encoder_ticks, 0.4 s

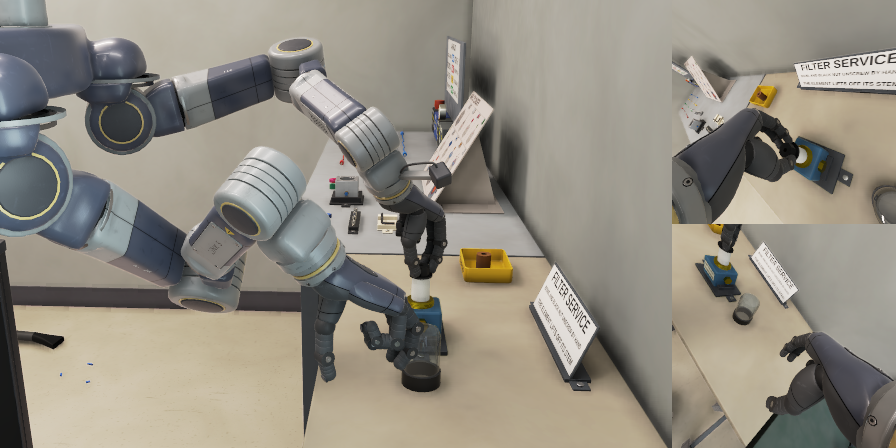R joints -44 56 70 121 -26 -113 -66, 442 -201 123, 1 1 -100, 93 38 1, 66, tips 15 6 124, 24 87 125, 6 88 125, -10 40 66, -22 39 60. L joints 17 101 -104 86 69 -93 116, 546 110 121, 0 0 -100, -68 -73 0, 16, tips 17 -32 124, 24 -63 125, 6 -63 124, -10 -40 64, -21 -39 58. Torso joints 576. Base. Camera 401 -905 491, 2 96 -28, 100 -2 -1
1547,2689,2841,3421,1755,766,1295,66,15,6,124,24,87,125,6,88,125,-10,40,66,-22,39,60,2238,3201,865,3022,2834,989,3367,16,17,-32,124,24,-63,125,6,-63,124,-10,-40,64,-21,-39,58,576,0,0,2048

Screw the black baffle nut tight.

1547,2689,2841,3420,1755,767,1296,66,15,6,124,24,87,125,6,88,125,-10,40,66,-21,39,59,2451,3198,897,3172,2774,1345,2868,0,18,-65,109,21,-44,118,5,-47,117,-10,-40,60,-20,-40,54,576,0,0,2048
